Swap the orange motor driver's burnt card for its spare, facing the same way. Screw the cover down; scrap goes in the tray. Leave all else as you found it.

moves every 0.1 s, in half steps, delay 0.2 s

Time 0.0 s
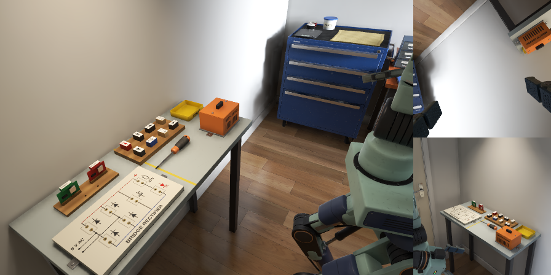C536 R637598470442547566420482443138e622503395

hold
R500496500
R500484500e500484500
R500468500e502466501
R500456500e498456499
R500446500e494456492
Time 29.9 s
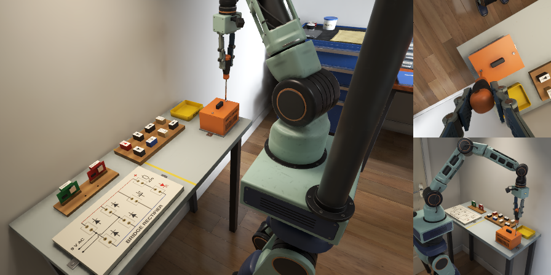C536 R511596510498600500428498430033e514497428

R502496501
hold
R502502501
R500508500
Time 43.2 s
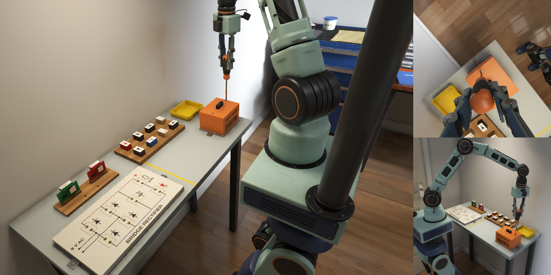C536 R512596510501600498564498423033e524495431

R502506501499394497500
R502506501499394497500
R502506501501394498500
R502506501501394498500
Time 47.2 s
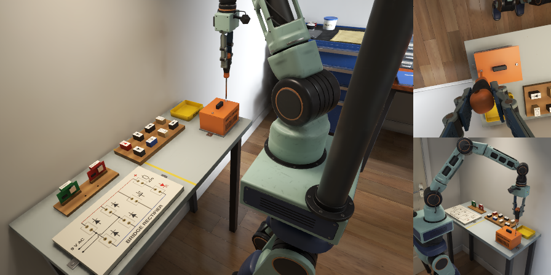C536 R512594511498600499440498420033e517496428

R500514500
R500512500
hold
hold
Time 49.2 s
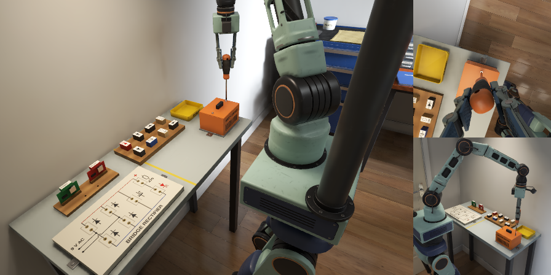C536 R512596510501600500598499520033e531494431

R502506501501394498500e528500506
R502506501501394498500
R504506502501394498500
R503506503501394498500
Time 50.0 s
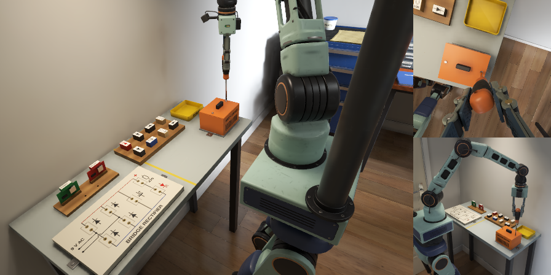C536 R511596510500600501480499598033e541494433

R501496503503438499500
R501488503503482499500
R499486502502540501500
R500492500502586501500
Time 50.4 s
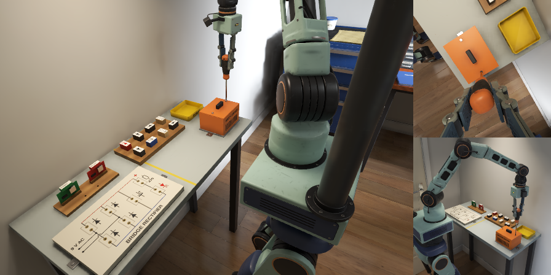C536 R512596510500600501431499572033e544494434

R500498500500606500500
R500500500499612502500
R500498500499612502500
R500498500499610502500
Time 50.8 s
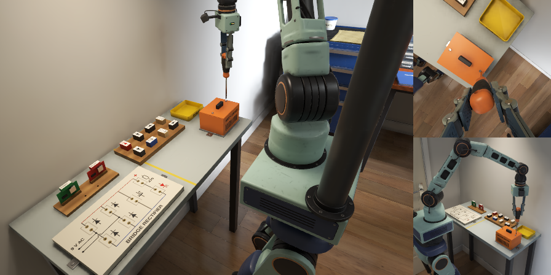C536 R512594511501600502487498599033e539493432

R500500500500610500500
R500500500500612500500
R500500500500610500500
R500500500499610502500e487502501
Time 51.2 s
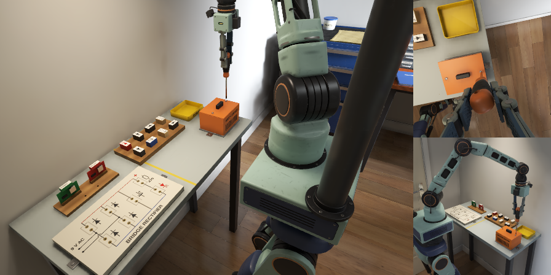C536 R512594511502600501565498576033e534494431

R498500499501610503500
R501500498502610501500
R501500498500610500500
R500500500499612502500
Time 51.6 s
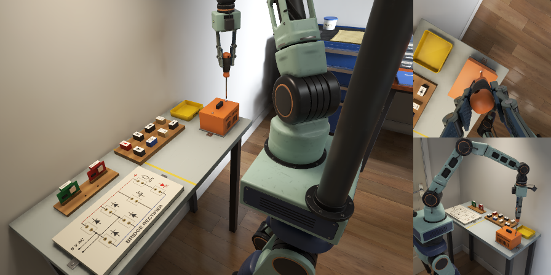C536 R512594511502600499600498504033e530494431

R499500502499612502500
R500500500499610502500
R500500500500610500500
R501500498500610500500
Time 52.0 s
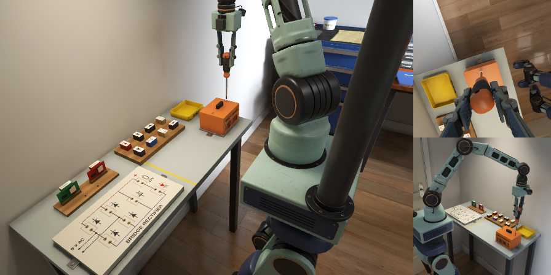C536 R512594511501600498576498435033e526495431

R500500500502610501500
R500500500502612501500
R500500500500612500500
R500500500499606502500
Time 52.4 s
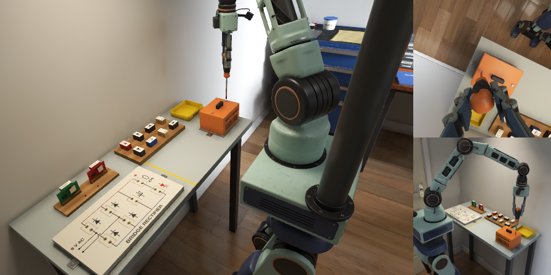C536 R512594511499600499494498400033e521495429

R500502500499578502500
R500504500500546500500
R500510500500522500500
R500514500
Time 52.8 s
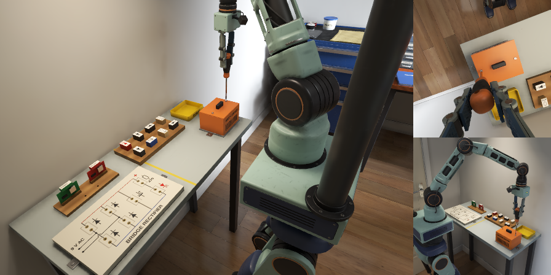C536 R512595511498600499433498426033e517496428

R500512500
hold
hold
R500506500501456498500
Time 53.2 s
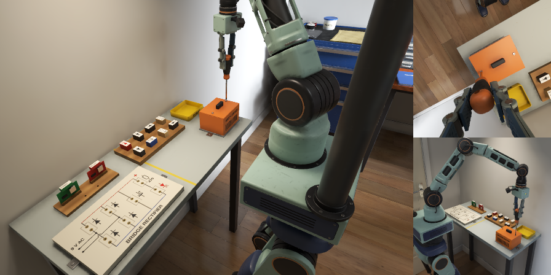C536 R512596511498600499429498430033e516497428

R500508500501412498500e525496507
R500508500500396500500
R502506501498394499500
R500506500501394498500
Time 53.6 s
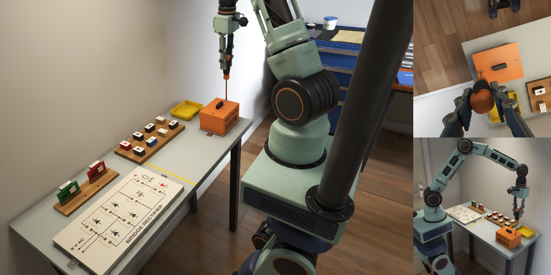C536 R512596510499600499462499407033e520496429

R500508500501394498500
R502506501501394498500
R501506503498394499500
R502506501499394497500
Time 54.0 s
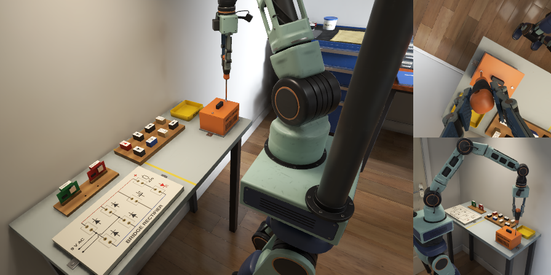C536 R512596510500600498530499405033e523495430

R502506501501394498500
R502506501501394498500
R502506501501394498500
R502506501501394498500
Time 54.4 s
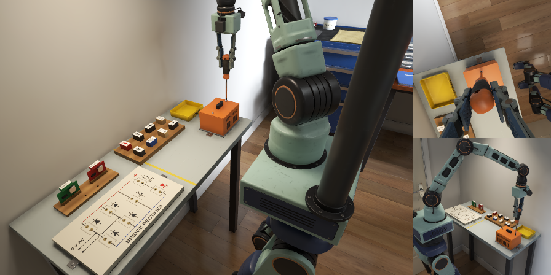C536 R512596510501600499593498462033e528495431

R502506501499394497500
R501506503499392497500
R502506501499392497500
R502506501501394498500
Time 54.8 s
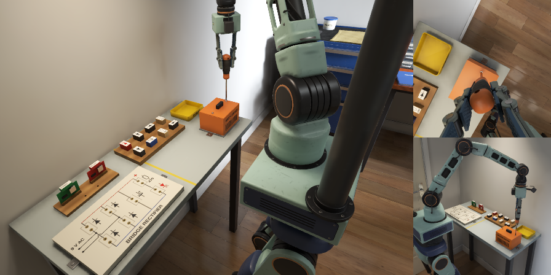C536 R512596510502600500596498529033e532494431

R502506501501394498500
R502506501501394498500e530500507
R501506503501394498500
R503506503501392498500
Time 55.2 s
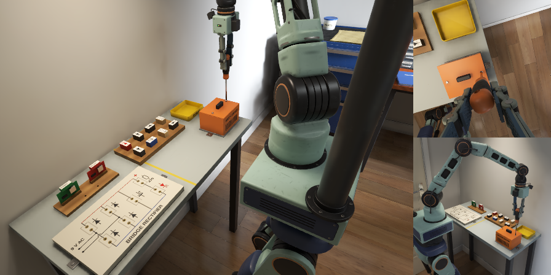C536 R512596510501600501538499593033e538494432

R501506503501392498500
R502506501503394499500
R502506501503402499500
R501498503503438499500
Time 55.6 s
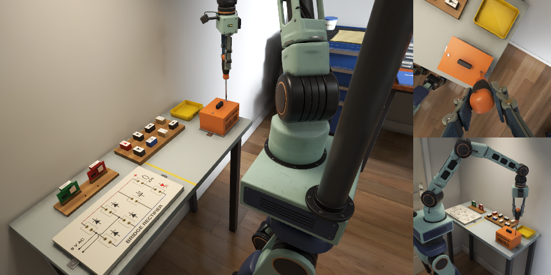C536 R512596510500600501461499592033e543494434

R501488503503482499500
R501486503502540501500
R500490500502586501500
R498498499500606500500
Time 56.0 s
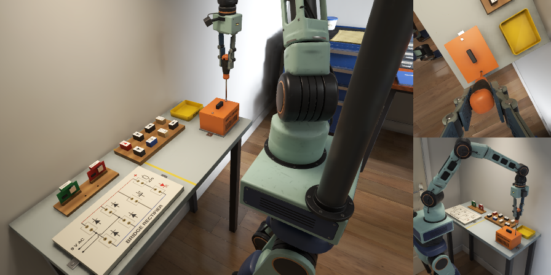C536 R512595511500600501432499573033e545494434

R498500499499610502500
R500500500499610502500
R502498501499612502500
R500500500500612500500
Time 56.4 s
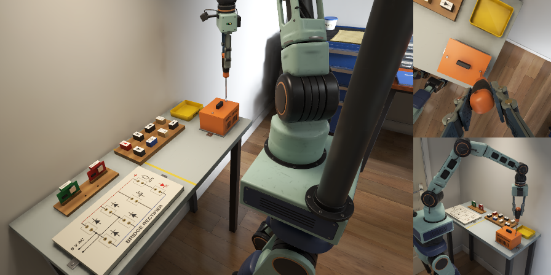C536 R512594510501600502497498600033e540493432

R500500500500612500500
R500500500499610502500
R500500500499612502500
R500500500500610500500
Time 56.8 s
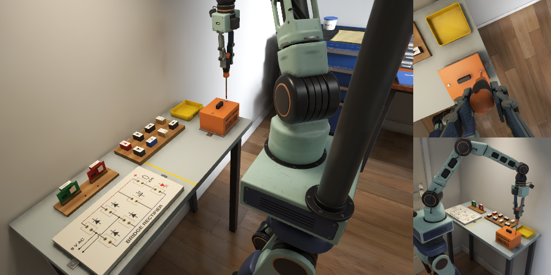C536 R512594510502600500579498561033e533494431

R500500500500610500500e486502498
R500500500501610503500
R502500501501610503500
R500498500500612500500
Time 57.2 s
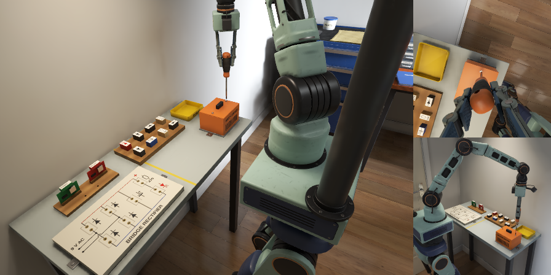C536 R512594510502600499598498483033e530494431

R498500499500612500500
R498500499500610500500
R500500500499610502500
R500498500501612503500
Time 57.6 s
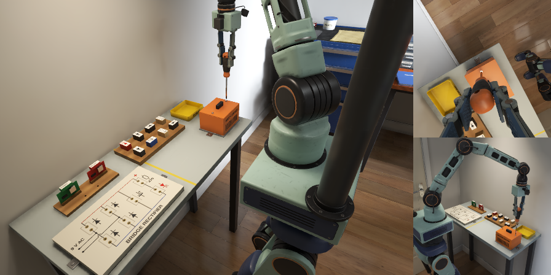C536 R512594510501600498553498415033e525495430

R500500500502612501500
R500500500500610500500
R500502500499606502500
R500502500500578500500
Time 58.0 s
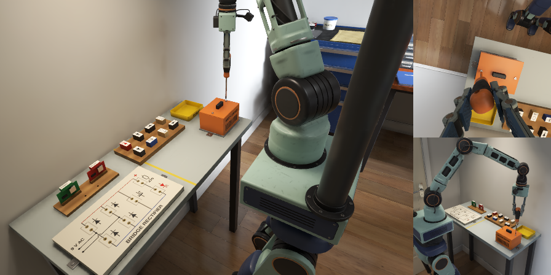C536 R512594510499600499473499404033e520495429

R501504498500546500500
R500510500500522500500
R502516501
hold
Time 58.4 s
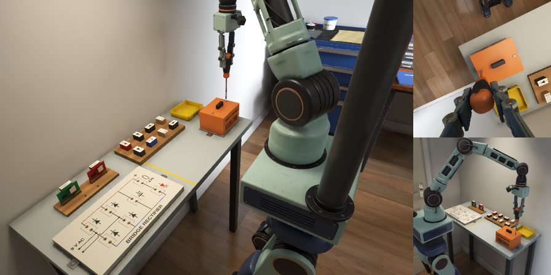C536 R512595510498600499430498429033e517496428

R500506500
hold
hold
R500508500500454500500
R500508500500408500500
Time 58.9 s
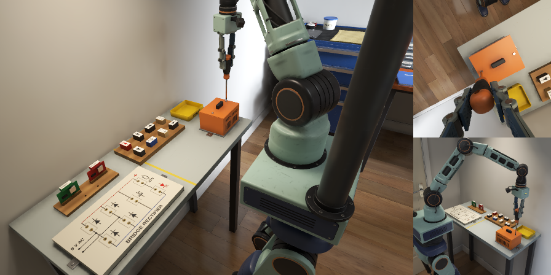C536 R512596510498600499429498430033e517496428

R500508500501390498500
R500508500501390498500
R500508500499390497500e528496510
R502508501498390499500e528498510
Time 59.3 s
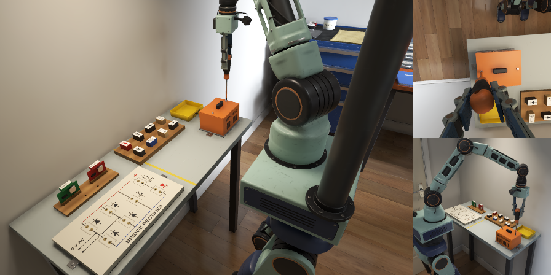C536 R512596510499600499474499403033e520496429

R502508501498388499500
R502508501501388498500
R500508500501388498500
R502506501501390498500
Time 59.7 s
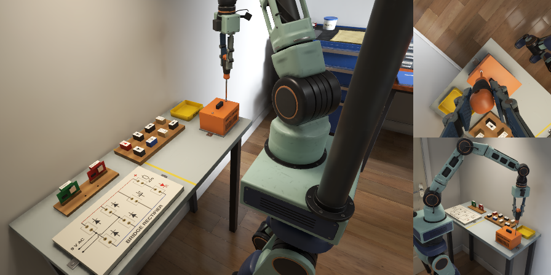C536 R512596510500600498561498421033e527495431

R502506501499390497500
R502508501499388497500
R502508501499388497500
R502508501501388498500
